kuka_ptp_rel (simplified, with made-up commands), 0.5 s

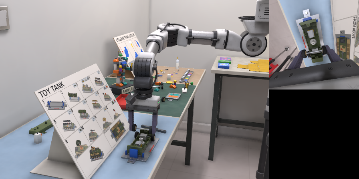R joints -9 95 -102 90 -84 78 6, 578 443 71, 0 0 -100, 100 3 0, 73. Torso joints 658. Base. Camera 254 1427 520, 33 -90 -28, -94 -34 1

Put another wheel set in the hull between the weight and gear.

PTP_REL {A1 -0.42, A2 -0.77, A3 -0.71, A4 -0.58, A5 -0.64, A6 -0.67, A7 -0.06}
GRIP(68.4)
